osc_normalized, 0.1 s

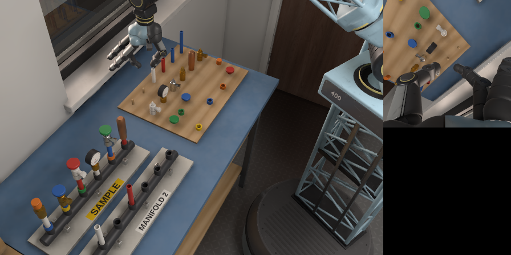R 475 -645 205, 4 -2 -100, 90 -43 5, 30, tips 0 -28 176, 30 123 159, 0 26 178, -30 125 157. Base. Camera 1024 362 1154, -40 -52 -75, -81 59 2

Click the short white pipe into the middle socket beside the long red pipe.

[-0.095, -0.097, -0.059, 0.000, 0.005, 0.020, 0.60, 0.000, 0.000, 0.000, 0.000, 0.000, 0.000, 0.000, 0.000, 0.000, 0.000, 0.000, 0.000, 0.000, 0.000, 0.000]
